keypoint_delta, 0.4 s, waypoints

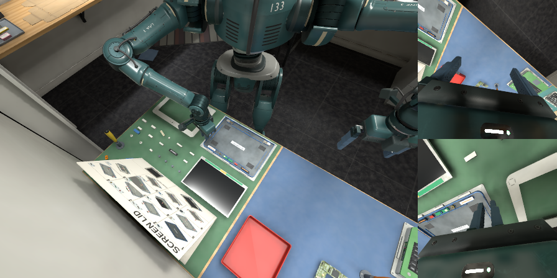R -49 754 423, 5 100 -3, -65 5 76, 14. L 412 506 230, 0 100 0, 97 0 -23, 110. Base. Camera 802, -4 88 47, 100 4 0

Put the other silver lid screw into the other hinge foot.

R342499512491501501499499507 L500502500
